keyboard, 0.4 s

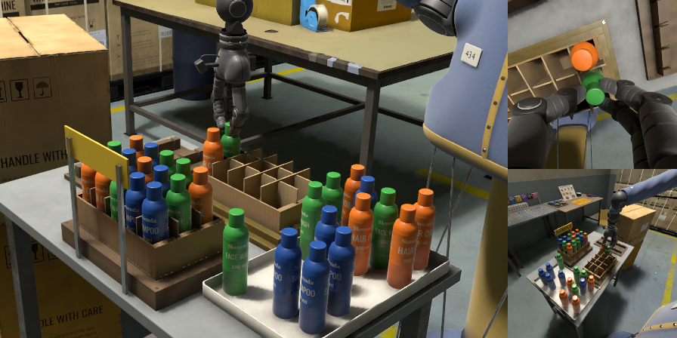R -33 530 1440, 0 100 1, -37 -1 93, 16, tips 0 -19 176, 15 19 177, -15 19 178. Base. Camera 706, 1 40 91, 100 -3 0

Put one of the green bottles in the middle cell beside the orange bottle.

> f3 w1 x16
